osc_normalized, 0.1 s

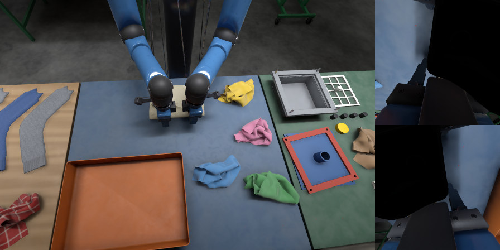R 431 -50 40, 0 0 -100, 99 13 0, 50. L 415 66 38, 0 0 -100, -99 -14 0, 50. Base. Camera 738 10 704, -39 5 -92, 0 100 6

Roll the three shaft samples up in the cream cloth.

[-0.021, -0.002, 0.000, 0.000, 0.000, 0.000, -0.06, -0.026, 0.000, -0.004, 0.000, 0.000, 0.000, -0.06, 0.000, 0.000, 0.000]
